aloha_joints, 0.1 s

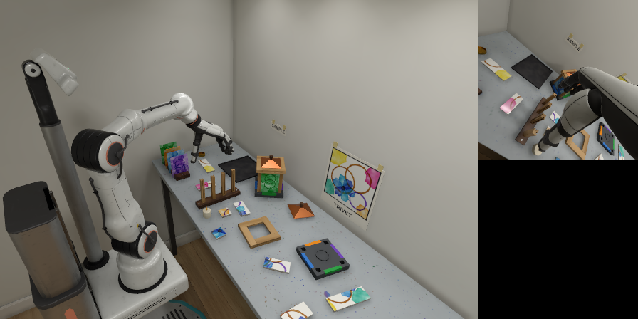R joints -34 -15 114 -42 61 28, 491 223 263, 0 0 -100, 100 0 0, 136, tips 21 -15 175, 30 148 177, 6 149 178, -18 150 173, -40 147 146. Torso joints 406. Base. Camera -94 -755 903, 53 68 -51, 80 -60 2
[-0.594, -0.260, 1.984, -0.727, 1.062, 0.490, 1.00, 0.021, -0.015, 0.175, 0.030, 0.148, 0.177, 0.006, 0.149, 0.178, -0.018, 0.150, 0.173, -0.040, 0.147, 0.146, 0.406, 0.000, 0.000, 0.000]

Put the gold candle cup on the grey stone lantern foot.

[-0.595, -0.259, 1.982, -0.728, 1.066, 0.491, 1.00, 0.021, -0.015, 0.175, 0.030, 0.148, 0.177, 0.006, 0.149, 0.178, -0.018, 0.150, 0.173, -0.040, 0.147, 0.146, 0.406, 0.000, 0.003, 0.000]
